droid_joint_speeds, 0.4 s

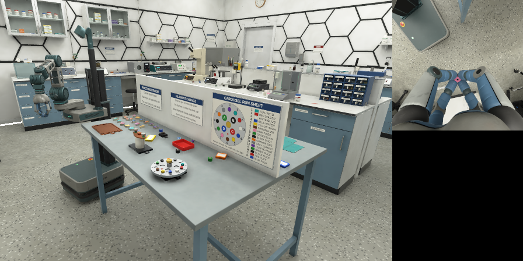R joints -22 -19 -9 130 0 59 25, 410 232 937, 0 0 -100, 96 27 0, 10, tips 0 -15 157, 15 0 157, 0 14 157, -14 0 157. Torso joints 539. Base. Camera 1044 2134 1407, -76 -57 -33, -60 80 2

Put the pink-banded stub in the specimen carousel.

[-0.01, 0.00, 0.00, 0.00, 0.00, 0.00, 0.00, 1.00, 0.000, 0.000, 0.000, 0.000, 0.000, 0.000, 0.000, 0.000, 0.000, 0.000, 0.000, 0.000, 0.000, 0.261, 0.026, 0.517]
